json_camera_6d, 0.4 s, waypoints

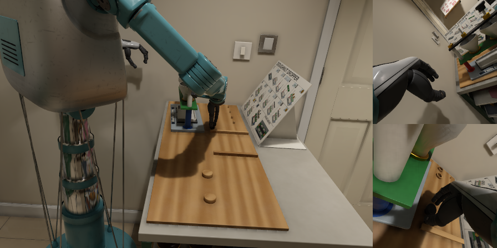R 111 -10 1248, -7 91 40, 23 -38 90, 42, tips 15 19 125, 21 76 126, 4 75 126. L -224 -294 1407, 33 79 52, -87 47 -15, 39, tips 15 -20 125, 21 -73 126, 4 -74 125. Base. Camera 532, 7 -91 -41
{"right": {"position": [0.111, -0.010, 1.248], "rotation": [-0.971, -0.151, 0.183, 0.228, -0.381, 0.896], "gripper": 0.042, "thumb": [0.015, 0.019, 0.125], "index": [0.021, 0.076, 0.126], "middle": [0.004, 0.075, 0.126]}, "left": {"position": [-0.224, -0.294, 1.407], "rotation": [0.364, 0.405, -0.839, -0.871, 0.466, -0.153], "gripper": 0.039, "thumb": [0.015, -0.020, 0.125], "index": [0.021, -0.073, 0.126], "middle": [0.004, -0.074, 0.125]}, "base": [0.000, 0.000, 0.000]}

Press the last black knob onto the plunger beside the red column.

{"right": {"position": [0.111, -0.005, 1.250], "rotation": [-0.969, -0.154, 0.191, 0.237, -0.379, 0.894], "gripper": 0.042, "thumb": [0.015, 0.019, 0.125], "index": [0.021, 0.075, 0.126], "middle": [0.005, 0.075, 0.126]}, "left": {"position": [-0.224, -0.294, 1.407], "rotation": [0.364, 0.405, -0.839, -0.871, 0.466, -0.153], "gripper": 0.039, "thumb": [0.015, -0.020, 0.125], "index": [0.021, -0.074, 0.125], "middle": [0.004, -0.074, 0.125]}, "base": [0.000, 0.000, 0.000]}
